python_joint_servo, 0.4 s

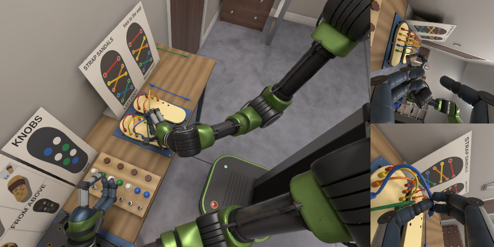R joints -51 13 96 -38 -88 83, 562 50 956, 86 -49 -16, -1 -32 95, 0, tips 0 -8 130, 12 8 132, -12 9 130. L joints 38 19 79 126 -99 121, 539 312 1055, 21 -97 -9, 23 -4 97, 26, tips 0 22 129, 12 -21 131, -12 -21 131. Torso joints 597. Base. Camera 304 363 1586, 16 -46 -87, -93 -37 3
right.servo_j([-0.892, 0.230, 1.675, -0.671, -1.543, 1.454])
right.gripper.move(0.000)
right.move_thumb(0.000, -0.008, 0.130)
right.move_index(0.012, 0.008, 0.132)
right.move_middle(-0.012, 0.009, 0.130)
left.servo_j([0.666, 0.331, 1.381, 2.207, -1.730, 2.108])
left.gripper.move(0.026)
left.move_thumb(0.000, 0.022, 0.129)
left.move_index(0.012, -0.021, 0.131)
left.move_middle(-0.012, -0.021, 0.131)
torso.move(0.597)
base.move(0.000, 0.000, 0.000)

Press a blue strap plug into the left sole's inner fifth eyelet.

right.servo_j([-0.778, -0.007, 1.879, -0.352, -1.010, 1.662])
right.move_thumb(0.000, -0.002, 0.126)
right.move_index(0.012, 0.002, 0.128)
right.move_middle(-0.012, 0.005, 0.129)
left.servo_j([0.666, 0.331, 1.380, 2.206, -1.730, 2.108])
left.move_thumb(0.000, 0.023, 0.129)
